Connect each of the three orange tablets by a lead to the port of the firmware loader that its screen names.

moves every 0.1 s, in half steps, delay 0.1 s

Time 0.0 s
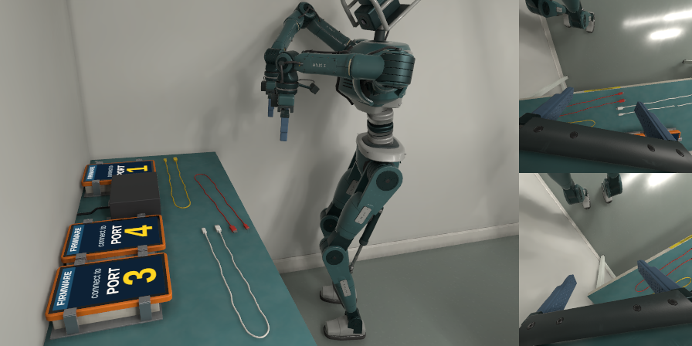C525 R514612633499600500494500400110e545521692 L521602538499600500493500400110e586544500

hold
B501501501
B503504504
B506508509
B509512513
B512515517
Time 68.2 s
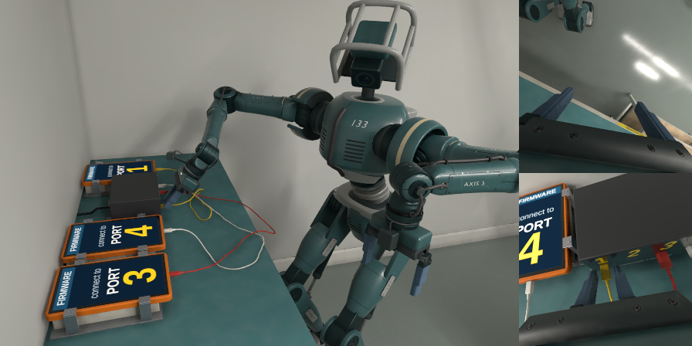C525 R428662525439577481471500596029e471594605 L572636412499600499558500419110e646578423

R514484503
R529464508e506480513
R538442512
R542430513
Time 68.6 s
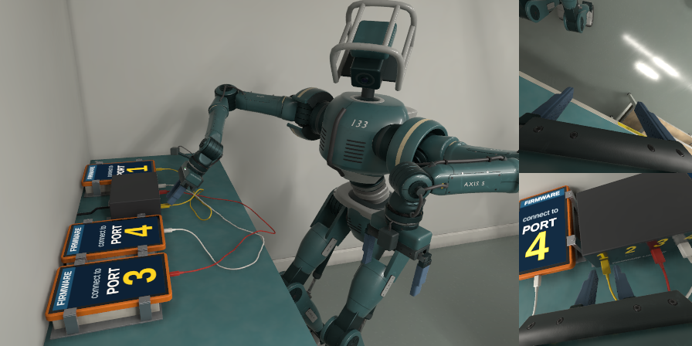C525 R432657526439577481471500596029e471592607 L572636412499600499558500419110e646578423

R538426512
R530430511
R519448507
R511466504
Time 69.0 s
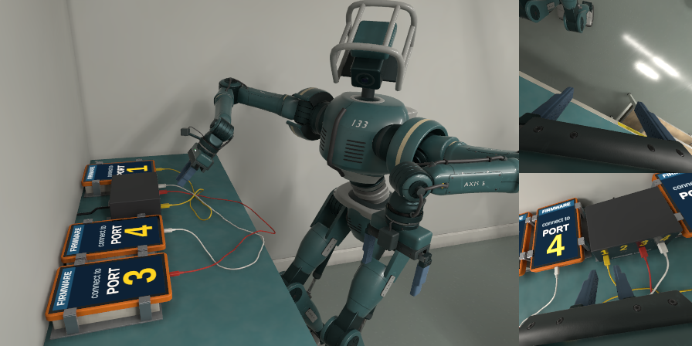C525 R439642528439577481471501596029e474587613 L572636412499600499558500419110e646578423

hold
hold
R500500500
hold
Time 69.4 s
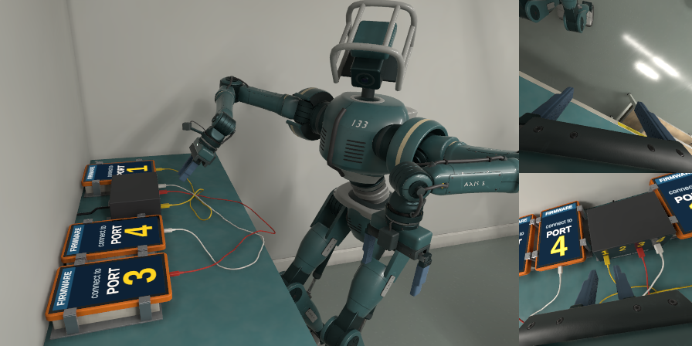C525 R440639529439577481472501596029e475586614 L572636412499600499558500419110e646578423

hold
hold
hold
hold
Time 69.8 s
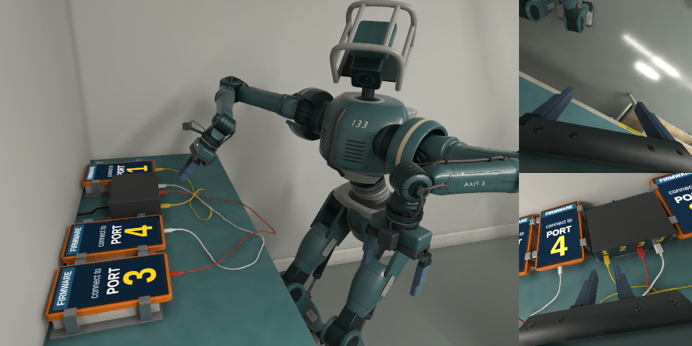C525 R440639529439577481472501596029e475586614 L572636412499600499558500419110e646578423

hold
hold
hold
hold
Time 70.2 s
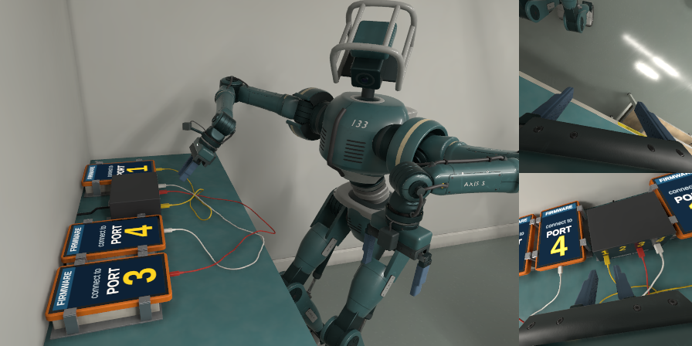C525 R440639529439577481472501596029e475586614 L572636412499600499558500419110e646578423

done
